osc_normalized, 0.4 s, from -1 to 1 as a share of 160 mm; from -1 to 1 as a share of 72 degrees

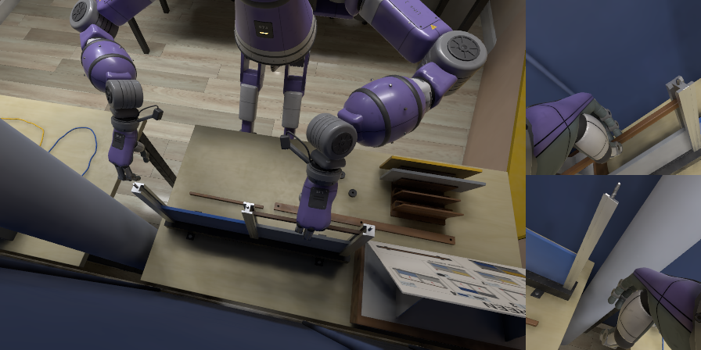R 483 -271 912, 0 1 -100, 98 -19 0, 42, tips 15 18 124, 23 75 126, 6 75 125, -10 40 66. L 572 211 1013, 2 0 -100, -100 -3 -2, 5, tips 15 -36 124, 23 -56 125, 6 -57 124, -10 -38 59. Base. Camera 762 183 1657, -40 -13 -91, -22 97 -4

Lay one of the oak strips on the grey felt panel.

[0.000, 0.000, 0.000, 0.000, 0.000, 0.000, 0.13, 0.000, 0.000, 0.000, 0.000, 0.000, 0.000, 0.000, 0.000, 0.000, 0.000, 0.000, 0.000, 0.001, 0.001, -0.447, -0.003, -0.005, 0.001, 1.00, 0.000, 0.000, 0.000, 0.000, 0.000, 0.000, 0.000, 0.000, 0.000, 0.000, 0.000, 0.000, 0.000, 0.000, 0.000]
